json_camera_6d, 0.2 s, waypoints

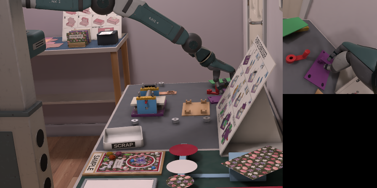R 325 -15 1813, 14 94 33, 99 -15 0, 6, tips 15 32 124, 16 62 125, 6 44 74. Base. Camera 591, -8 -95 -30
{"arm": {"position": [0.325, -0.015, 1.813], "rotation": [-0.047, -0.322, 0.946, 0.989, -0.146, -0.001], "gripper": 0.006, "thumb": [0.015, 0.032, 0.124], "index": [0.016, 0.062, 0.125], "middle": [0.006, 0.044, 0.074]}, "base": [0.000, 0.000, 0.000]}

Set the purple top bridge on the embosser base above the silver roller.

{"arm": {"position": [0.325, -0.015, 1.813], "rotation": [-0.046, -0.322, 0.946, 0.989, -0.146, -0.001], "gripper": 0.000, "thumb": [0.015, 0.037, 0.124], "index": [0.016, 0.057, 0.125], "middle": [0.006, 0.044, 0.074]}, "base": [0.000, 0.000, 0.000]}
